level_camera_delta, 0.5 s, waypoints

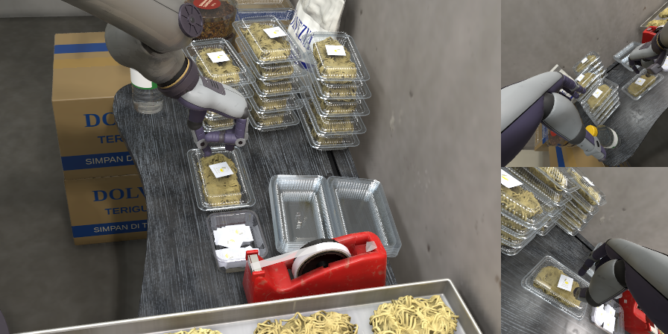R -13 632 821, 2 100 0, 97 -2 23, 6, tips 17 31 137, 24 71 138, 6 37 99, -11 31 88. L -163 433 1033, 0 100 0, -100 0 -5, 106, tips 17 12 136, 28 -115 137, 6 -116 138, -18 -116 134. Camera 733, 4 63 77, 100 -6 0

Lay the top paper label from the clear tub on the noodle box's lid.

R472459486500500502499t500500500i500500500m500500500r500500500 L500500500
